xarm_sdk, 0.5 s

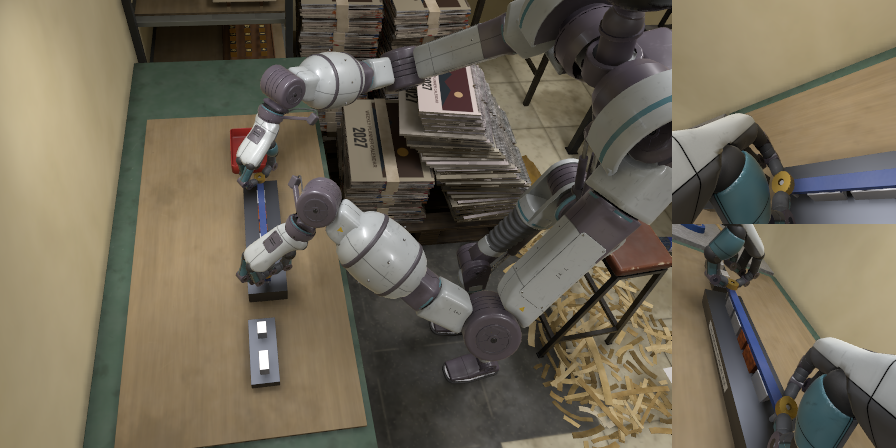R 763 -139 84, 1 -1 -100, 76 65 0, 10, tips 26 36 133, 26 78 135, 9 55 79. L 764 154 83, 0 -1 -100, -92 -39 1, 9, tips 21 -37 133, 26 -77 134, 9 -55 78. Camera 774 794 1126, -14 -59 -80, -99 16 6
right.set_servo_cartesian([763.1, -138.7, 83.7, 179.9, 1.1, 130.9])
right.set_gripper_position(70)
right.move_thumb(26.2, 36.4, 132.8)
right.move_index(26.1, 78.3, 135.2)
right.move_middle(8.9, 55.0, 79.3)
left.set_servo_cartesian([764.3, 154.2, 83.2, 179.4, -0.7, -67.1])
left.set_gripper_position(64)
left.move_thumb(21.3, -37.0, 132.8)
left.move_index(26.4, -77.3, 134.0)
left.move_middle(8.6, -55.4, 78.3)

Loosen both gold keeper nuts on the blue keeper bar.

right.set_servo_cartesian([763.1, -138.2, 83.0, 179.6, 0.1, 123.7])
right.set_gripper_position(75)
right.move_thumb(24.8, 34.9, 132.5)
right.move_index(25.9, 78.8, 134.6)
right.move_middle(8.9, 54.5, 79.4)
left.set_servo_cartesian([765.9, 152.3, 85.4, 179.7, 0.0, -73.8])
left.set_gripper_position(82)
left.move_thumb(22.1, -35.4, 132.9)
left.move_index(26.3, -79.4, 134.3)
left.move_middle(8.6, -55.1, 79.0)
